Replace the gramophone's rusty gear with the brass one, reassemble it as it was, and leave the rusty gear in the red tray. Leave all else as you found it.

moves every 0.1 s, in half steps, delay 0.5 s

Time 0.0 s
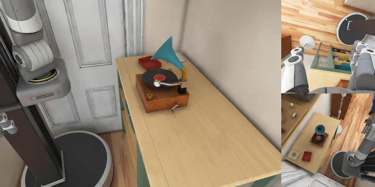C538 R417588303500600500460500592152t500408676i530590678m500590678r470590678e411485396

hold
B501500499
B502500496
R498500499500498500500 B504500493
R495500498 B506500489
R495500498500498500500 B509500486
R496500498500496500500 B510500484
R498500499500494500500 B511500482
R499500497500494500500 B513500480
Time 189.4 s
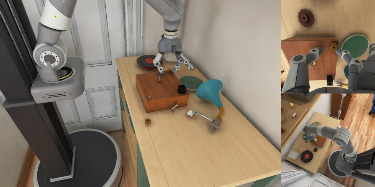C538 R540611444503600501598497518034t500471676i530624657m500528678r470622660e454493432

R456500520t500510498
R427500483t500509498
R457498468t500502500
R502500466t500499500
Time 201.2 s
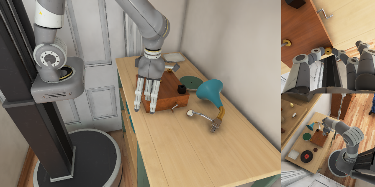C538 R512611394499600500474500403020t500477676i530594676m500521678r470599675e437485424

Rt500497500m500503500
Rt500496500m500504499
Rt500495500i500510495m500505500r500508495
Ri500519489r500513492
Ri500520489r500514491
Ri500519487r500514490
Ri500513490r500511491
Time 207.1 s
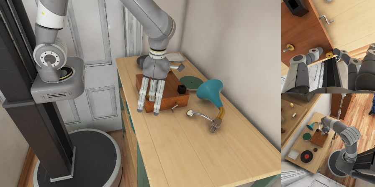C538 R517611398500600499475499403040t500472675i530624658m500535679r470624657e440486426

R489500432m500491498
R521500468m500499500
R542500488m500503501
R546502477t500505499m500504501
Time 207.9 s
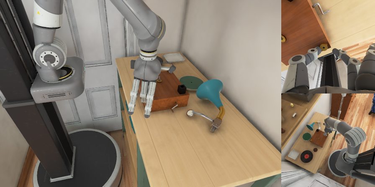C538 R511611391499600500475500403036t500465677i530624658m500525677r470624657e438485423

R460500511
R455500522m500490498
R461500498t500499500m500488498
R468502444m500485497
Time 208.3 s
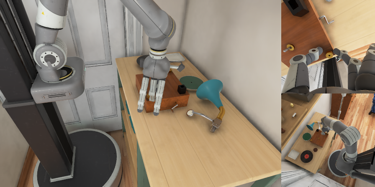C538 R517611398500600499475499403039t500472675i530624658m500535679r470624657e441487426

R489500432t500499500
R521500468m500499500
R542500488m500503501
R547502477t500505499
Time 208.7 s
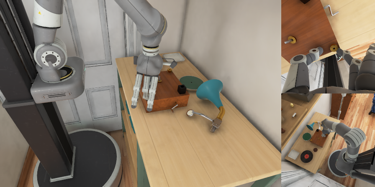C538 R509611399499600499474499403037t500471676i530624658m500532679r470624657e433484424

R539502500t500507499
R528500554t500509498
R506498570t500505499
R478500534t500501500
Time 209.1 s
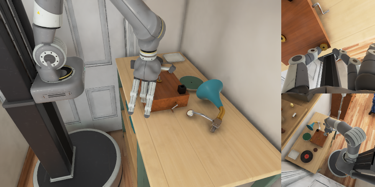C538 R512611391499600500475500403038t500464677i530624658m500526678r470624657e438485423

R460502511
R453500521t500499500m500492498
R474500508t500499500m500490498
R502504470m500486497
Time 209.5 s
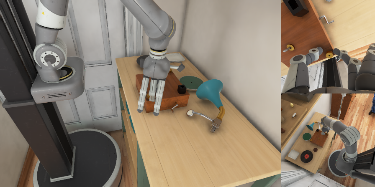C538 R517611398499600499475499403037t500471675i530624658m500532679r470624657e440487426

R515506456m500486497
R509502475m500491498
Rm500500501
Rm500504501
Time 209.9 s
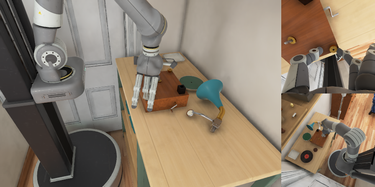C538 R510612398500600500474500403039t500471676i530624658m500533679r470624657e434484425

hold
hold
R500496500m500502500
R500474500t500491500m500510500
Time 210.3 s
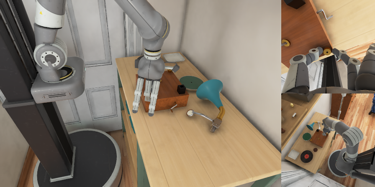C538 R512612394499600500474500403029t500470676i530624658m500523677r470624657e438485424

R502452501t500490500m500510500
R511450509
R525464522500498500500
R547480541500494500500
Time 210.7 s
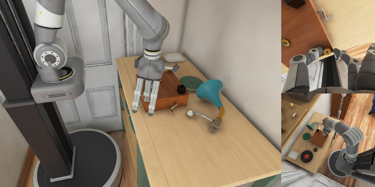C538 R512612394499600500474500403033t500470676i530624658m500527678r470624657e437485424

R565490555500492500500
R575494567500490500500e554520537
R579492568500490500500
R581492569500490500500
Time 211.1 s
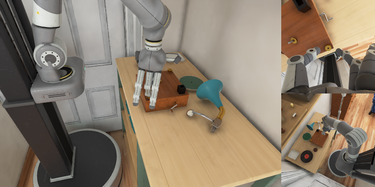C538 R514602396500600500475500403052t500461676i530624658m500537678r470624657e433484424

R579492568501492498500
R580492571501492498500
R580490571501490498500
R581492569501490498500
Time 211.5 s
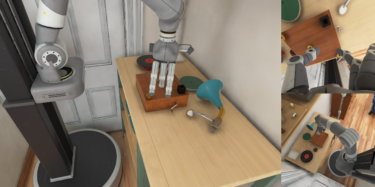C538 R533600411499600499482499402053t500460676i530624658m500537678r470624657e444488431

R580492566501492498500
R579492568501492498500
R575492567501490498500
R563494555501492498500
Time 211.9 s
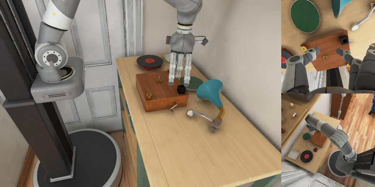C538 R548598425499600499489499401053t500460676i530624658m500537678r470624657e457496438

R545496537501494498500
R522498519
R506498505
hold
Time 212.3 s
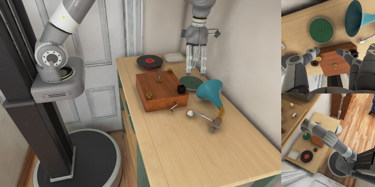C538 R568596442499600499496499400053t500460676i530624658m500537678r470624657e470507444

hold
Rm500501500
Rt500488502m500513502
Rt500459501i500499500m500538500r500498501
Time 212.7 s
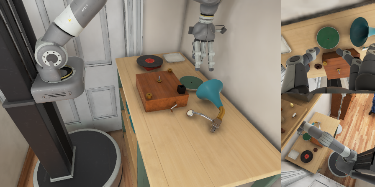C538 R572596445500600499498499400053t500460676i530624658m500537678r470624657e474512445

Rt500435490i500496501m500565490
Rt500434481i500500499m500565483r500498500
Rt500452479m500542484r500496501
Rt500473484i500499499m500524486
Rt500487491i500497502m500511493r500498501
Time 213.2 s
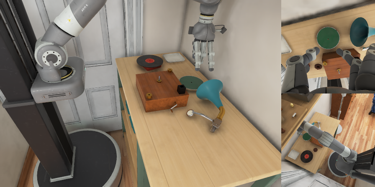C538 R572596445500600499498499400064t500456677i530624658m500543679r470624657e474512445

Rt500496497
hold
Rt500497497i500499500
Rt500501501i500497501m500498501r500498501
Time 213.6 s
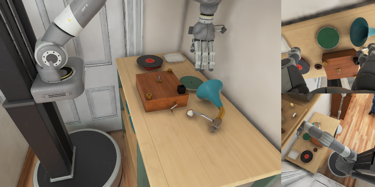C538 R572596445500600499498499400152t500390663i530623658m500610665r470619659e474512445

R501512498t500509509i500488507m500489507r500489507
R502528496498500499500t500511510i500488508m500487509r500487509
R501544498t500513510i500488508m500488508r500488508
R500554500t500517511i500489508m500490507r500490507
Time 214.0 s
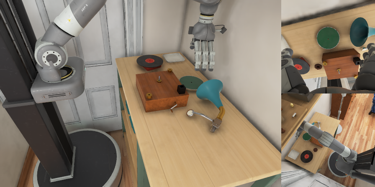C538 R572596445500600499498499400152t500383658i530619660m500619660r470618660e474512445

R500556500t500515510i500487509m500486509r500486509
R498558499i500487508m500487508r500487508
R498558499t500512505i500486506m500487507r500487507
R500556500t500506502i500493503m500492503r500492503
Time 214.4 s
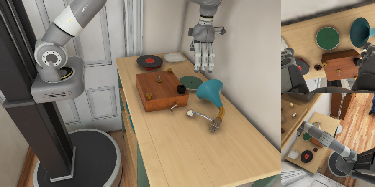C538 R572600445500600499498499400152t500389664i530609666m500609667r470609667e475513446

R501554498t500504501i500496501
R501556498i500497500m500496500r500496500
R500546500t500494498i500497501m500498501r500499501
R499534502500500500500t500496499m500499500r500499500
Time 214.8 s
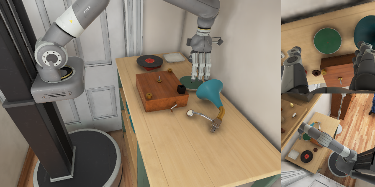C538 R572614445500600499498499400152t500405675i530593677m500593676r470593677e478516447

R500524500t500502500m500499500r500499500
R500520500t500508503i500497501m500497501r500497501
R500512500t500506501i500500499m500499500r500499500
Rt500504501i500498500m500498500r500498500
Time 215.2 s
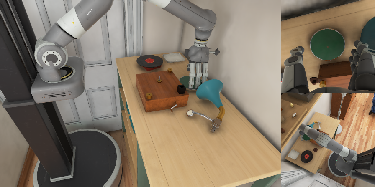C538 R572625445500600499498499400152t500409676i530588678m500587678r470587678e480520448

R498500499t500506503i500497501m500497501r500497501
Rt500500499i500501500m500502500r500501500
Rt500500499i500499499m500499499r500500499
Rt500502498i500497499m500497499r500497499
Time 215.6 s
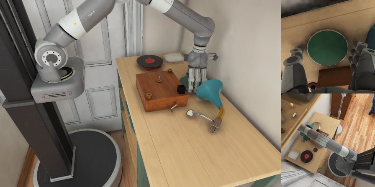C538 R572630445500600499498499400151t500411676i530585679m500585679r470586679e482522448

Rt500504499
Rt500505500i500495500m500495500r500496500
Rt500505500i500495500m500495500r500495500
Rt500504500i500495500m500495500r500495500
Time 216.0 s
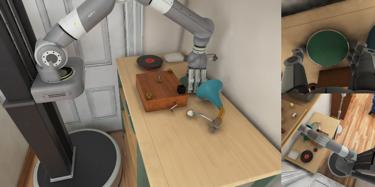C538 R572630445500600499498499400149t500413677i530585679m500585679r470585679e481521448

Ri500495500m500495500r500495500
Rt500503500i500496500m500495500r500496500
Rt500504500i500496500m500501500r500496500
Rt500504500i500495500m500501500r500495500
